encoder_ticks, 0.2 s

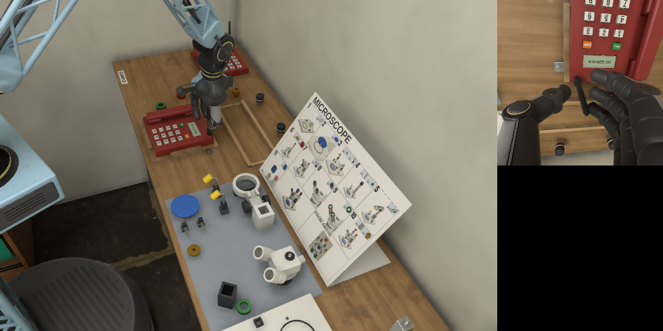R joints 27 38 24 114 -12 31 -66, 661 -53 109, 3 13 -99, 38 92 13, 27, tips 0 -26 176, 30 23 178, 0 25 178, -30 23 178. Torso joints 492. Base. Camera 21 -802 933, 51 46 -72, 70 -71 5
2360,2476,2316,3340,1908,2403,1301,27,0,-26,176,30,23,178,0,25,178,-30,23,178,492,0,0,2048

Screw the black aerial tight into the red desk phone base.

2352,2495,2306,3340,1900,2382,1305,27,0,-27,175,30,23,178,0,24,179,-30,23,178,492,0,0,2048
